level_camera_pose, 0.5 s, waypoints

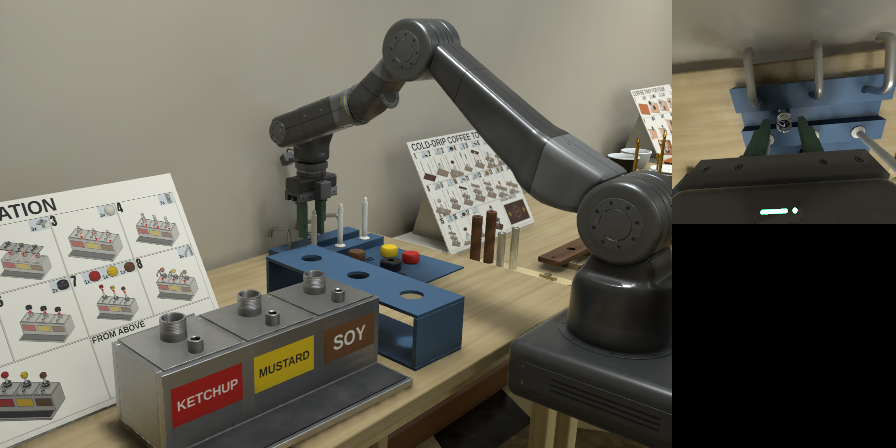R -49 443 1493, 0 100 0, 70 0 72, 39. Base. Camera 503, 0 28 96, 100 -1 0
R488611623500600500570500572039 B500500500

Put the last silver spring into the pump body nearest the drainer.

R488612623500600500570500571018
